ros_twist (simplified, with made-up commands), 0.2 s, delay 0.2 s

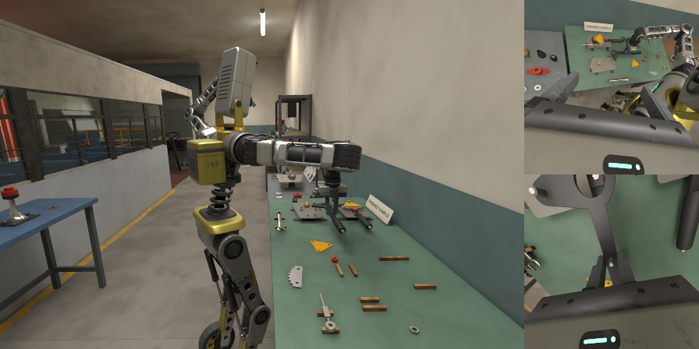R 391 -249 89, 1 0 -100, 86 -50 1, 21. L 257 235 572, 37 -61 -70, -77 -62 14, 110. Base. Camera -369 -999 495, 48 85 -22, 87 -49 -2

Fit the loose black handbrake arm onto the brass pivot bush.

right_twist: {linear: {x: 0.015, y: 0.249, z: -0.006}, angular: {x: 0.00, y: 0.00, z: 0.00}}
right_gripper: {position: 0.000}
left_twist: {linear: {x: 0.000, y: 0.000, z: 0.000}, angular: {x: 0.00, y: 0.00, z: 0.00}}
left_gripper: {position: 0.110}
cmd_vel: {linear: {x: 0.000, y: 0.000}, angular: {z: 0.00}}
